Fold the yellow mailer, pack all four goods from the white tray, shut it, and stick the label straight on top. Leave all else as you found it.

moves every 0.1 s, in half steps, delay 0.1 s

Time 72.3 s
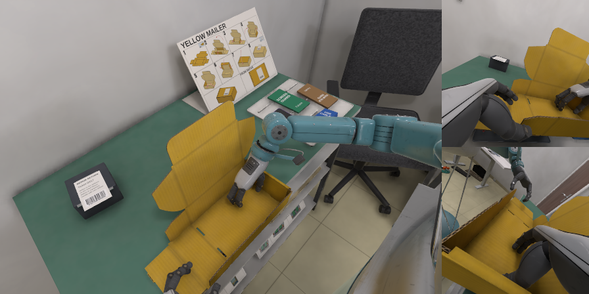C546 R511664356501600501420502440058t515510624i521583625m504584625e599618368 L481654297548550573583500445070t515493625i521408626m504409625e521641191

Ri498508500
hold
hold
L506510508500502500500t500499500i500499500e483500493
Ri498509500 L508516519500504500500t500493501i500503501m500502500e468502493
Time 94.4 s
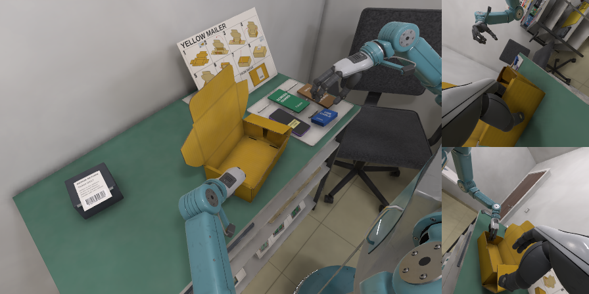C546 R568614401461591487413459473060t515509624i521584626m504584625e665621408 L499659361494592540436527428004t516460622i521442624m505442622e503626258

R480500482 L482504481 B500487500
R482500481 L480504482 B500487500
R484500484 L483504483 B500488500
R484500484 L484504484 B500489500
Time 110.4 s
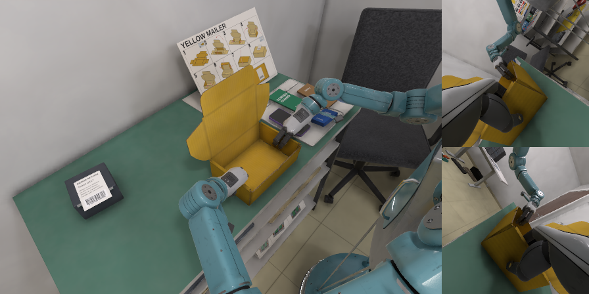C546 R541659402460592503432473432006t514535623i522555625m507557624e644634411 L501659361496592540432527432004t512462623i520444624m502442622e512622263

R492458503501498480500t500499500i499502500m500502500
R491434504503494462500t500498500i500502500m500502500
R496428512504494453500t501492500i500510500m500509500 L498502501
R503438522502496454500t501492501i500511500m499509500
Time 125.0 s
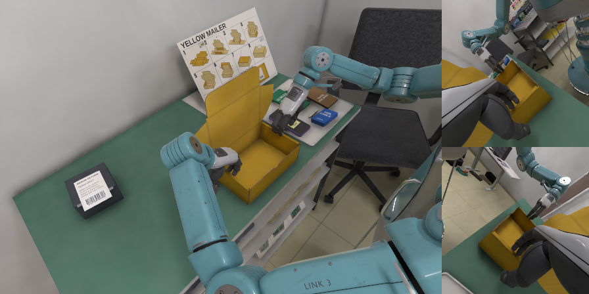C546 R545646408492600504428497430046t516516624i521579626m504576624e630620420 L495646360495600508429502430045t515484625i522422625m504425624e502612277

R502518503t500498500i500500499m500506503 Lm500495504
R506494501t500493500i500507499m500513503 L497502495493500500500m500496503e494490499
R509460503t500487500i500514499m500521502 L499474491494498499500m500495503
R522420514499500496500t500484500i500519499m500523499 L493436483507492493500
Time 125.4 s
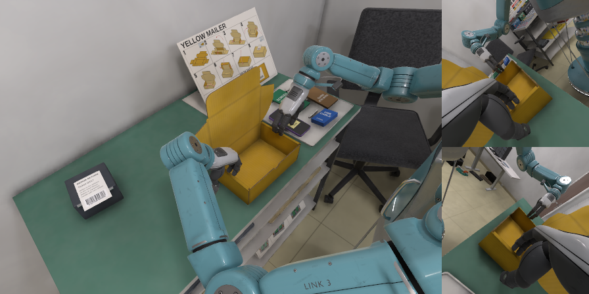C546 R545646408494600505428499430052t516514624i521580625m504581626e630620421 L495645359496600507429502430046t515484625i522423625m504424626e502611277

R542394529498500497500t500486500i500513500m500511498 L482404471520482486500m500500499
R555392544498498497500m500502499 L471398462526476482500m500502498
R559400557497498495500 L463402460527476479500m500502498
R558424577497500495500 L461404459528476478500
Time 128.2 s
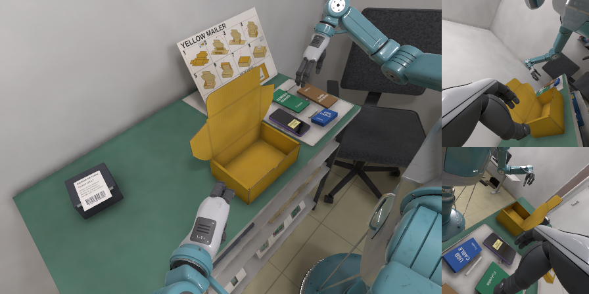C546 R572631454500600500429500429089t515495624i521599625m504599625e637616439 L496620319516577562481564426046t515484625i522423625m504423625e528641242

R502526499e495546511 L502528499e494548516
R502510499e496528508 L503510498e492532513
hold
hold
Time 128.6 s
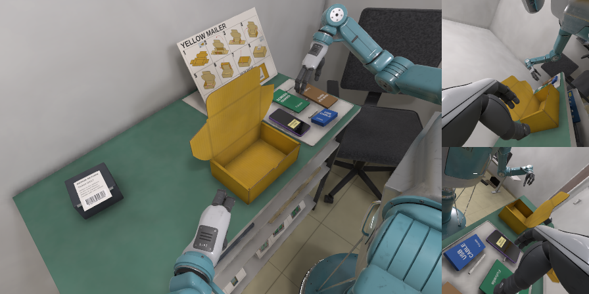C546 R572637454500600500429500429089t515495624i521599625m504599625e636625441 L496626319516577562481564426046t515484625i522423625m504423625e527651246

hold
hold
R485520513e499492503
R472536527e496482505
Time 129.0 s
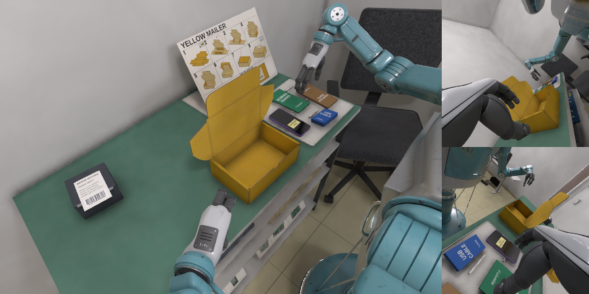C546 R572637454500600500429500429089t515495624i521599625m504599625e636624441 L496626319517577562481564426046t515484625i522423625m504423625e527650246

R461554539e483480504
R456562545
R456560542
R465548534
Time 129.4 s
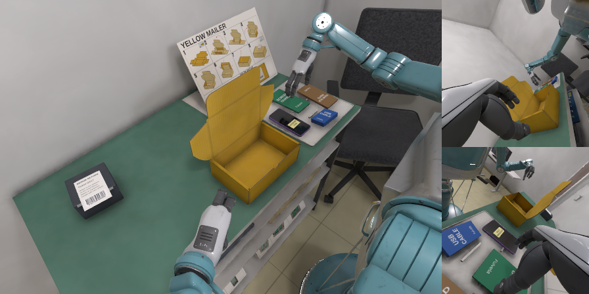C546 R563649462501600499429500429089t515495624i521599625m504599625e629620441 L496626319517577562481564426046t515484625i522423625m504423625e527650246

R482526520
R493508507
hold
hold
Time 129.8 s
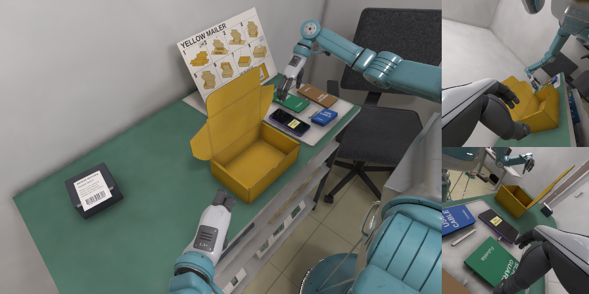C546 R560653466500600500429500429089t515495624i521599625m504599625e625619440 L496626319517577562481564426046t515484625i522423625m504423625e527650246

R501528504i500499500m500499500
R500554507
R501552504
R498532501
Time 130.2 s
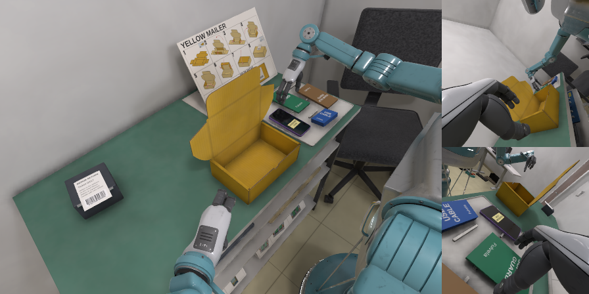C546 R560659467500600500429500429088t515495624i521598625m504598625e624621439 L496626319517577562481564426046t515484625i522423625m504423625e527650246

R499516498
hold
hold
Rt500504500i500496500m500498500
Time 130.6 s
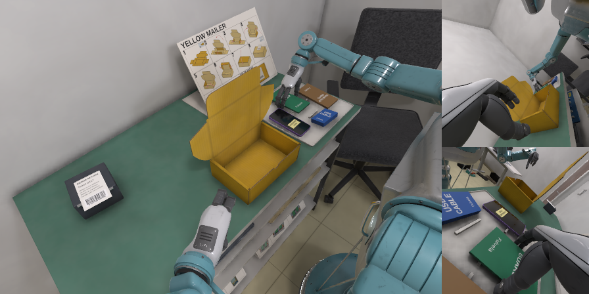C546 R559663467500600500429500429087t515495624i521597625m504598625e624622439 L496626319517577562481564426046t515484625i522423625m504423625e527650246

Rt500506500i500494500m500495500
Rt500506500i500494500
Rt499506500i500493500m500495500
Rt499501500i500498500m500495500
Rm500495500
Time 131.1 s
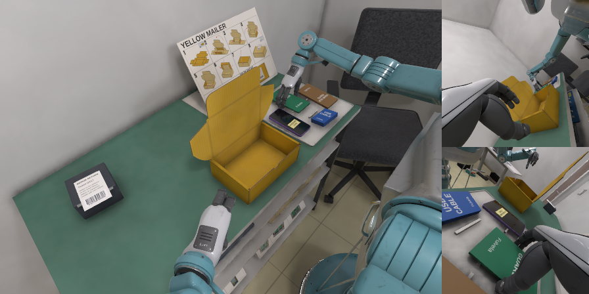C546 R559663467500600500429500429077t515500624i521592625m504593625e624622439 L496626319517577562481564426046t515484625i522423625m504423625e527650246

Rt501508501i500495501m500499500
Rt501516501i500491501m500499500
Rt501521500i500488500m500497499
Rt501519500m500495499
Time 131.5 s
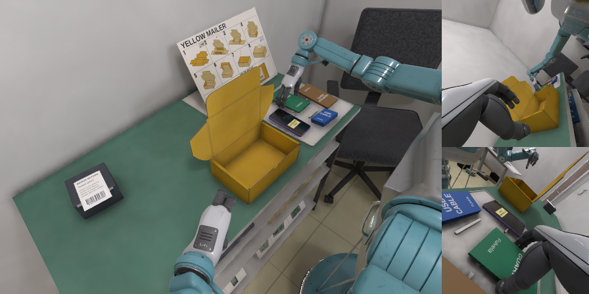C546 R559663467500600500429500429075t515501624i521591625m504592625e624622439 L496626319517577562481564426046t515484625i522423625m504423625e527650246

Ri499487500
Rt501517500
Rm500495500
hold
Re508490504
Re512482511
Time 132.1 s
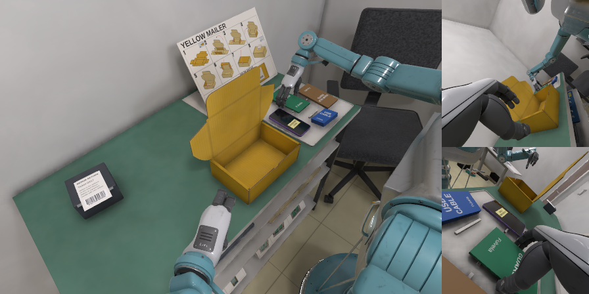C546 R559663467500600500429500429074t515502624i521591625m504592625e625621439 L496626319517577562481564426046t515484625i522423625m504423625e527650246

Re515478511
Re512478511
Re511478509
Re508478509
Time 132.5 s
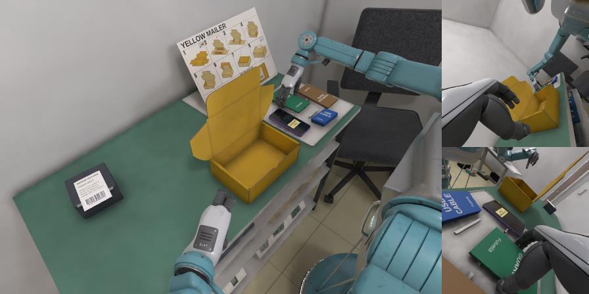C546 R559663467500600500429500429074t515502624i521591625m504592625e627617442 L496626319517577562481564426046t515484625i522423625m504423625e527650246

Re507476507
hold
hold
hold
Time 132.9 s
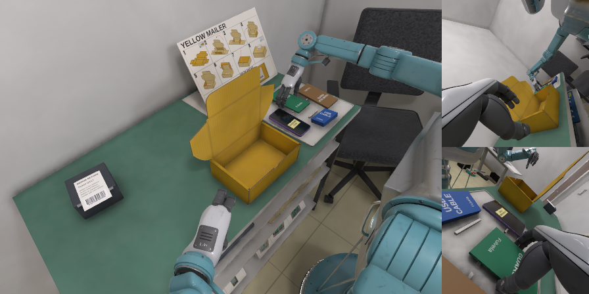C546 R560663467500600500429500429074t515502624i521591625m504592625e628614443 L496626319517577562481564426046t515484625i522423625m504423625e527650246

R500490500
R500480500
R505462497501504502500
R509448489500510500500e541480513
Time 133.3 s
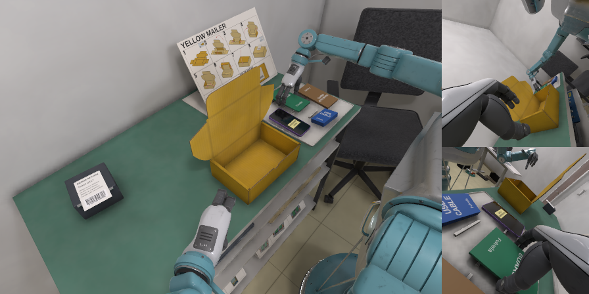C546 R559661467500600500429500430074t515502624i521591625m504592625e630612443 L496626319517577562481564426046t515484625i522423625m504423625e527650246

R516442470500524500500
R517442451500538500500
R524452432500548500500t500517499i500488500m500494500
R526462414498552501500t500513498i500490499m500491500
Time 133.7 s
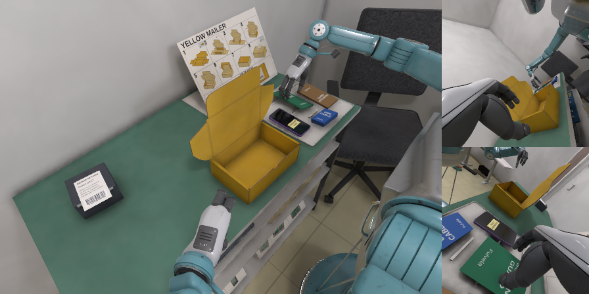C546 R563648459500600501416501446051t516517624i520579625m504587625e648609446 L496626319517577562481564426046t515484625i522423625m504423625e527650246

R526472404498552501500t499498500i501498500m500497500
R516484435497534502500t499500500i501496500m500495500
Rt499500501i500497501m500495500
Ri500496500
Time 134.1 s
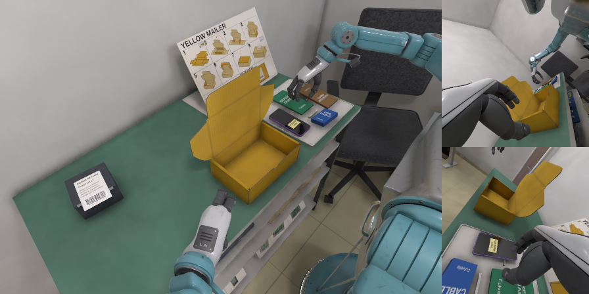C546 R567643444500600501403500474041t515521624i521573625m504581625e660607445 L496626319517577562481564426046t515484625i522423625m504423625e527650246

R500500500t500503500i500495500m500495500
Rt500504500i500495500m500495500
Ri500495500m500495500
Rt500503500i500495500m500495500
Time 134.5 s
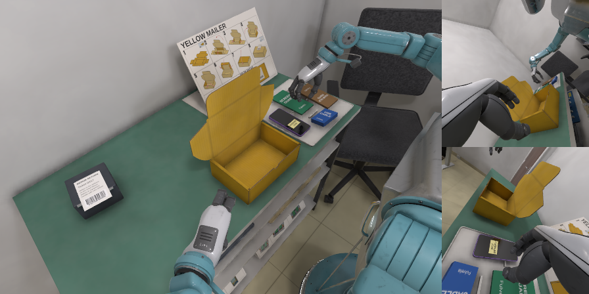C546 R567643444500600500404500474030t515525624i521567625m504574625e660607445 L496626319517577562481564426046t515484625i522423625m504423625e527650246

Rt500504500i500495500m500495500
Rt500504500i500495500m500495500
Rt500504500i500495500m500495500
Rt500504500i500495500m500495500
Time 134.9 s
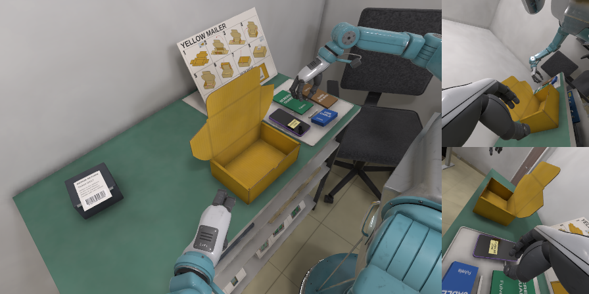C546 R567643444500600500404500474020t515529624i521561626m504568625e660607445 L496626319517577562481564426046t515484625i522423625m504423625e527650246

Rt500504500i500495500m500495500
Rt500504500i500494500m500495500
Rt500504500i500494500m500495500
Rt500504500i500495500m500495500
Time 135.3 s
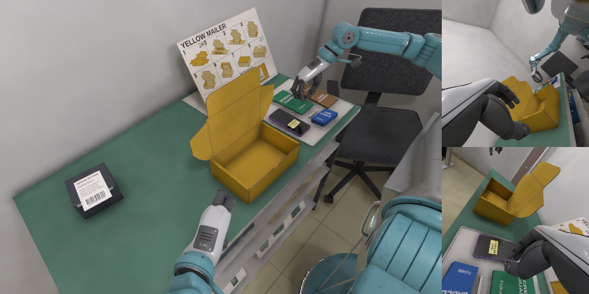C546 R567643444500600500404500474010t515534624i521556626m504562625e660607445 L496626319517577562481564426046t515484625i522423625m504423625e527650246

Rt500504500m500495500
Rt500499500i500504500m499500500
R499504506500496500500t500492500i500508499m500507500
R497506514500490500500t500486500i500517500m500513500
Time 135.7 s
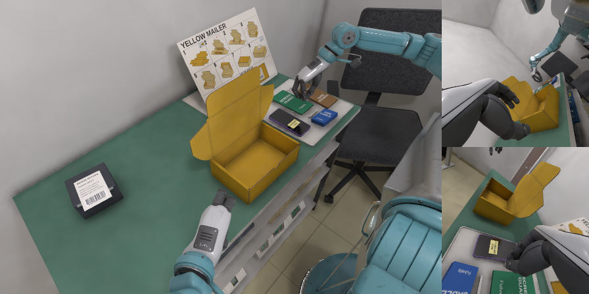C546 R567643444500600500404500473004t515536624i521552626m504558625e659608445 L496626319517577562481564426046t515484625i522423625m504423625e527650246

R495508518500486500500t500483500i500519500m500515500
R495510518500486500500t500482500i500520500m500516500
R495510518500486500500t500482500i500521499m500518500
R495510518500488500500t500482500i500520499m500519500
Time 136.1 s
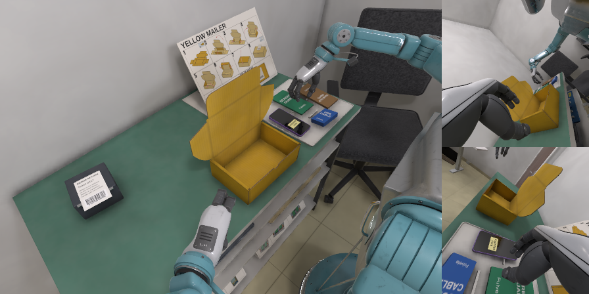C546 R566645448499600500407499464045t515516625i521575626m504577625e656609445 L496626319517577562481564426046t515484625i522423625m504423625e527650246

R496508519500488500500t500482500i500519500m500518500
R495508518500486500500i500512500
R495510518502486499500
R495510518502488499500
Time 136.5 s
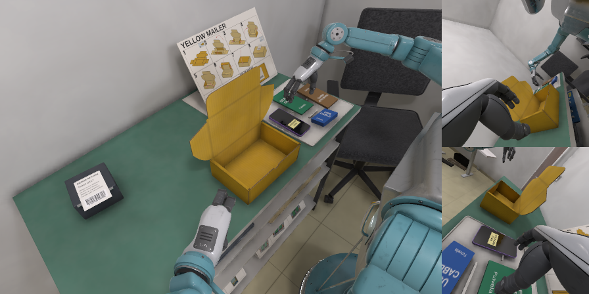C546 R565647452499600500411499455086t515496625i521598626m504597625e652610446 L496626319517577562481564426046t515484625i522423625m504423625e527650246

R496508519500488500500
R496508519500488500500
R495510518500486500500
R495510518502486499500
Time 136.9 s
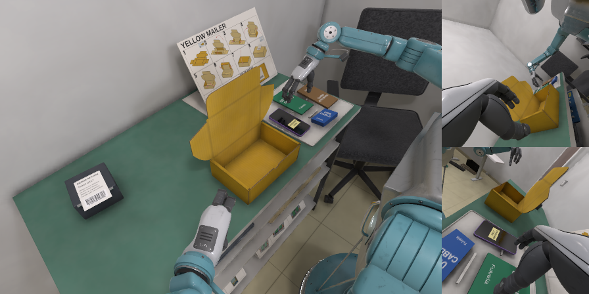C546 R564649456500600500415500447088t515495625i521598626m504598625e647611446 L496626319517577562481564426046t515484625i522423625m504423625e527650246

R495508518502488499500
R497508517500488500500
R495508518500486500500
R495510518500486500500
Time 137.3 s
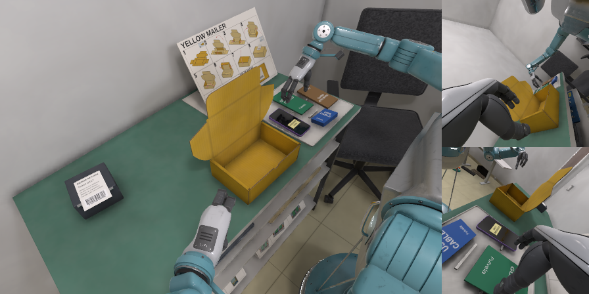C546 R564651459500600500420500439088t515495625i521598626m504598625e644611445 L496626319517577562481564426046t515484625i522423625m504423625e527650246

R495510518502488499500
R497508517502488499500
R498506511500492500500
hold
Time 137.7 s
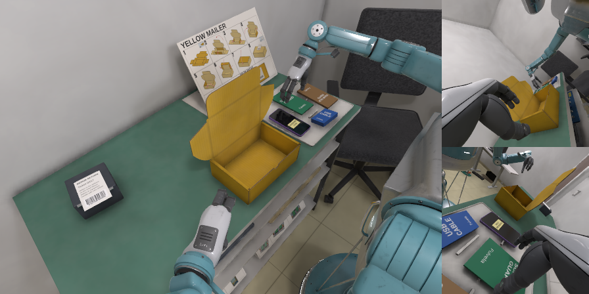C546 R563653463500600500428500431088t515495625i521598626m504598625e636611445 L496626319517577562481564426046t515484625i522423625m504423625e527650246

hold
hold
hold
R499528503
R501552504
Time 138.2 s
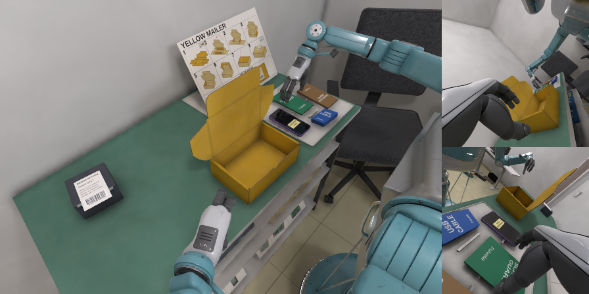C546 R563653463500600500428500431088t515495625i521598626m504598625e636611445 L496626319517577562481564426046t515484625i522423625m504423625e527650246

R499550503
R501532502
R500516500
hold
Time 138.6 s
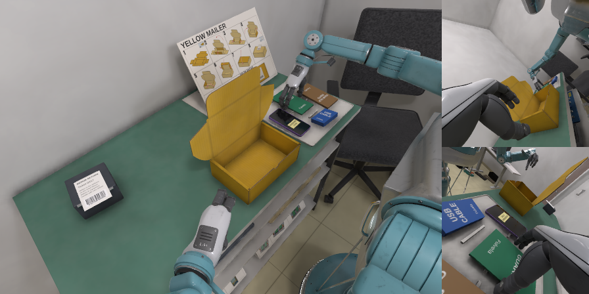C546 R563662464500600500428500431088t515495625i521598626m504598625e636615444 L496626319517577562481564426046t515484625i522423625m504423625e527650246

hold
Rt500502500i500498500m500497500
Rt500504500i500496500m500495500
Rt500504500m500495500
Rt500504500i500497500m500495500
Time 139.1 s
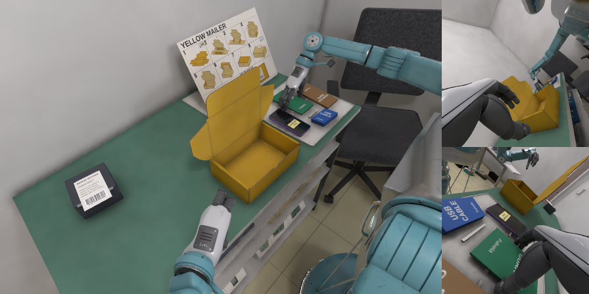C546 R563663464500600500428500431081t515498625i521595626m504594625e635615444 L496626319517577562481564426046t515484625i522423625m504423625e527650246

Rt500504500i500497500m500495500
Rt500499500i500497500m500501500
Ri500497500m500501500
Rt500504500i500499500m500498500
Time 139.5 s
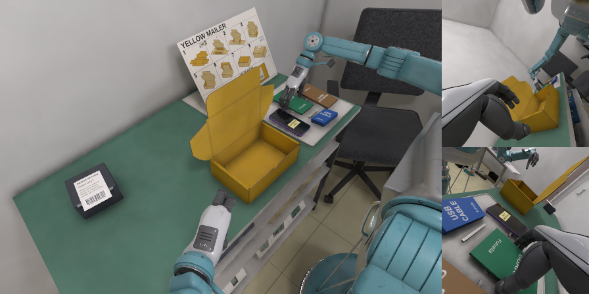C546 R563663464500600500428500431079t515498625i521592626m504593625e636615444 L496626319517577562481564426046t515484625i522423625m504423625e527650246

Rt500512501i500497501m500496500
Rt500518501i500492501m500494500
Ri500490501
Rm500493499
hold
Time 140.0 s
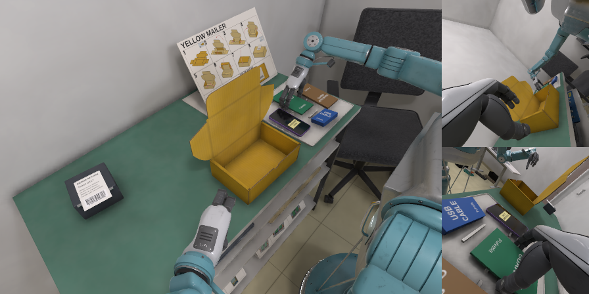C546 R563663464500600500428500431075t515502625i521591626m504592625e636615444 L496626319517577562481564426046t515484625i522423625m504423625e527650246

Ri499491500
Rm500494500
R500498500
R500492500
R500480500
R505464497500504500500e515480507
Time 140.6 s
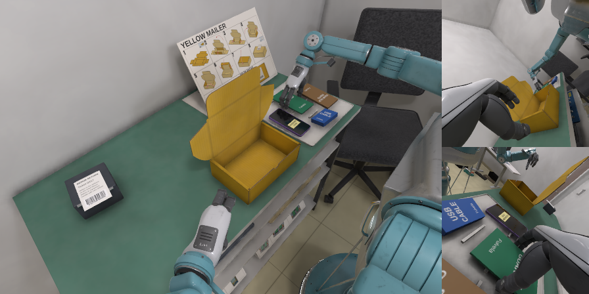C546 R563662464500600500428500431075t515502625i521591626m504592625e636615444 L496626319517577562481564426046t515484625i522423625m504423625e527650246

R509448489500512500500
R515436465500528500500
R519434440500546500500
R523444414500558500500
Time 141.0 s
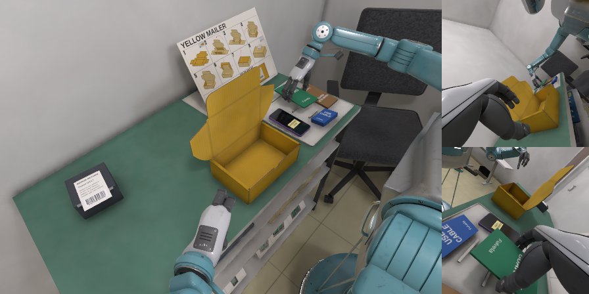C546 R566649457500600501415501447075t515502625i521591626m504591625e649610446 L496626319517577562481564426046t515484625i522423625m504423625e527650246

R522458395498562501500
R519468387498560501500
R509472387498560501500
R482478390497562499500
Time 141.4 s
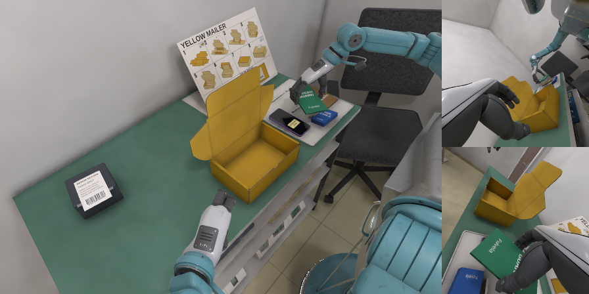C546 R569641434501600502401501490075t515502625i521591626m504591625e663606444 L496626319517577562481564426046t515484625i522423625m504423625e527650246

R453484397496562501500e419494513
R429492408497562502500
R416496417498562501500
R411498421498562501500
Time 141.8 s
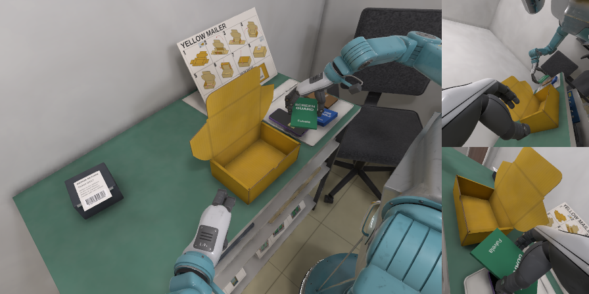C546 R558639416501600500405501530075t515502625i521591626m504591625e647606446 L496626319517577562481564426046t515484625i522423625m504423625e527650246

R409500422498560501500
R412500422498554501500e339482436
R412500422500546500500e361448429
R410504426500526500500e388430427
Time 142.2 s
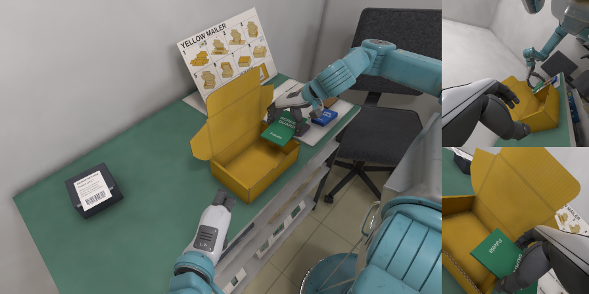C546 R539639399500600499425501566075t515502625i521591626m504591625e611605437 L496626319517577562481564425046t515484625i522423625m504423625e527650246

R413506431501508502500e414446428
R428508445e436478440
R445508460498500501500e455496453
R471506479
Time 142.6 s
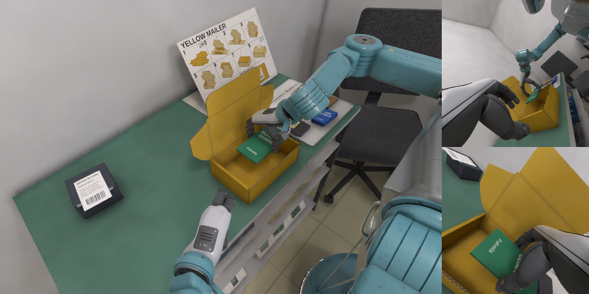C546 R522640386500600500431500572075t515502625i521591626m504591625e591595422 L496626319517577562481564425046t515484625i522423625m504423625e527650246

hold
hold
hold
R498520501
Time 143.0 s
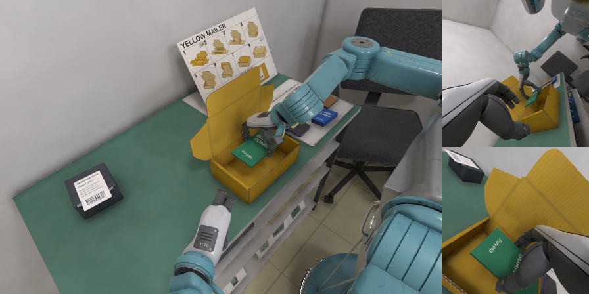C546 R520641384500600499431500572075t515502625i521591626m504591625e588595419 L496626319517577562481564426046t515484625i522423625m504423625e527651246

R498544501
R497572502
R497588502
R498580501
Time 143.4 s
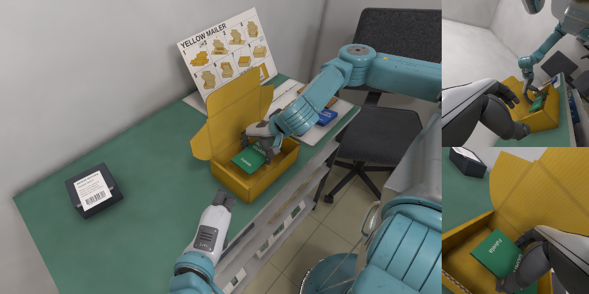C546 R519652384500600499431501572075t515502625i521591626m504591625e588600419 L496626319517577562481564426046t515484625i522423625m504423625e527651246

R498558501e498524494
R498534501501500502500
R500518500t501511500i500494500m500496500
R500508500500500500500t500504500i500498500m500498500
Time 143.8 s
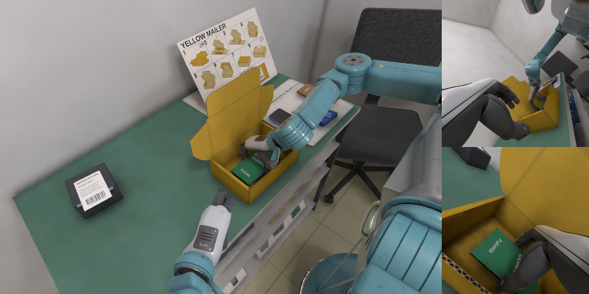C546 R519663385500600500431500572075t515502625i521591626m504592625e588606418 L496626319517577562481564426046t515484625i522423625m504423625e527651246

R500502500t500499500i500501500m500501500
Rt500499500i500501500
Rt500499500i500502500m500502500
Rt500498500i500502500m500503500
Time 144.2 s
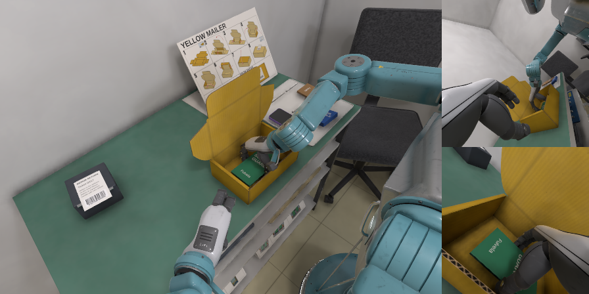C546 R519664385500600500431500572079t515499625i521593626m504593625e588607418 L496626319517577562481564426046t515484625i522423625m504423625e527651246

hold
Rt500499500i500502500m500503500
Ri500502500
Rt500499500i500502500m500502500
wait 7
R500498500
hold
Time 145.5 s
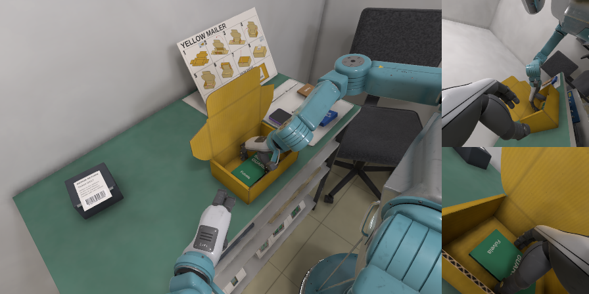C546 R519664385500600500431500572086t515497625i521597626m504597625e588607418 L496626319517577562481564426046t515484625i522423625m504423625e527651246

hold
hold
R502470499
R503436498
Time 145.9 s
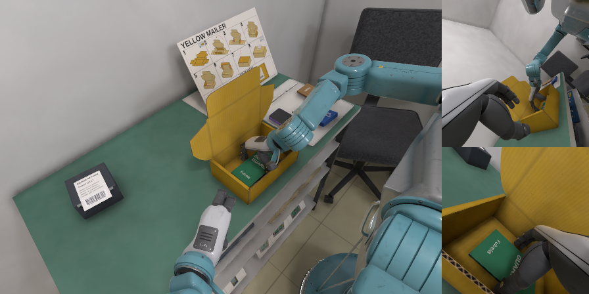C546 R519661385500600500431500572086t515497625i521597626m504597625e588606419 L496626319517577562481564426046t515484625i522423625m504423625e527651246

R507406500
R515394507500496500500t500502500i500498500m500498500e510440515
R541416530502478499500t500504501
R569448557502460499500t500501500
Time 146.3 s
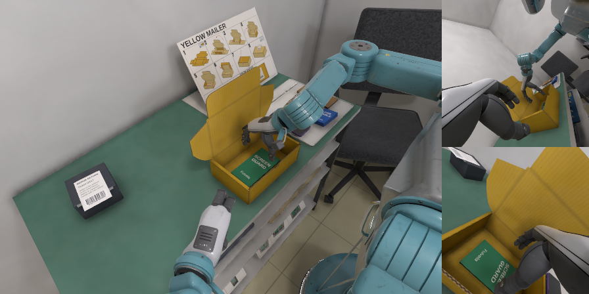C546 R521643386499600500428500570083t515498625i521596626m504597625e589598420 L496626319517577562481564426046t515484625i522423625m504423625e527650246

R586480574502452499500t500504500i500498500m500499500
R590496581504448499500t500499499i500501500e639502588
R593504581504448499500i500501500e653504574
R595504580503448498500e664506557
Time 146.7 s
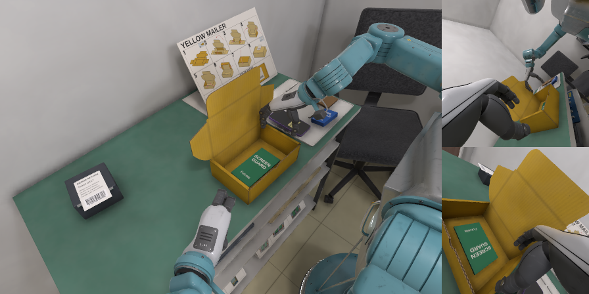C546 R542639404499600503407498535081t515499624i521595626m504595625e621595442 L496626319517577562481564426046t515484625i522423625m504423625e527651246

R593506581502448499500e662510534
R588508585502448499500e656508514
R582512589503448498500
R576518596503448498500
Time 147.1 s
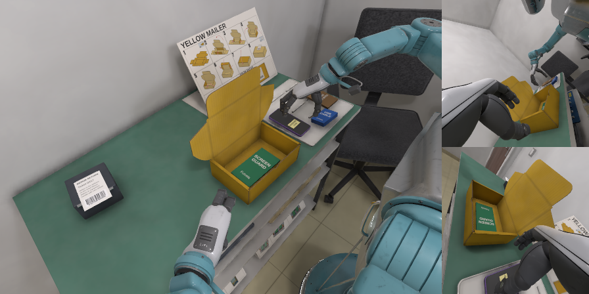C546 R561640422498600504400498497082t515498624i521596626m504595625e654597446 L496626319517577562481564426046t515484625i522423625m504423625e527650246

R570524600502448499500
R565526604503448501500
R563526602504448499500
R565526601504448499500
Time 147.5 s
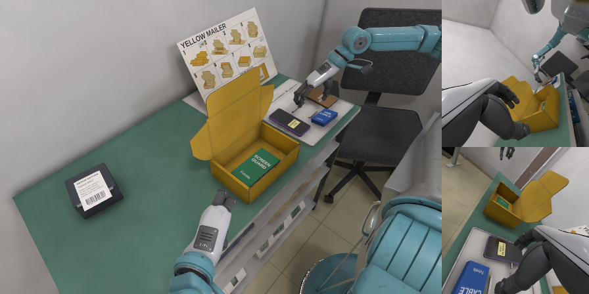C546 R576646444496600505408498460082t515498624i521596626m504595625e669600443 L496626319517577562481564426046t515484625i522423625m504423625e527650246

R565526601504448499500
R563526598504450499500
R554524584503464498500e476504507
R541518566503482498500e483498504
